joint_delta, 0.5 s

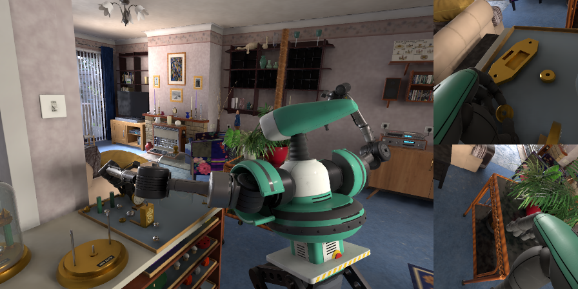R joints 157 85 -80 103 -84 113 -161, 381 -426 1166, 0 -1 -100, 100 -1 0, 96, tips 15 -12 123, 21 106 124, 4 106 125, -13 107 122, -28 104 102. L joints -60 115 61 56 142 -58 -34, 627 461 830, -9 -34 -93, -97 26 0, 10, tips 17 -28 106, 18 -63 108, 6 -44 68, -9 -40 60, -21 -40 54. Torso joints 131. Base. Camera -447 641 1332, 85 -48 -22, -48 -87 4

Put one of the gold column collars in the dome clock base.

R500501500500500501500500t500500500 L547480488524466487547498t500499500i500503499m500500499r500499500l500499499 B500500500
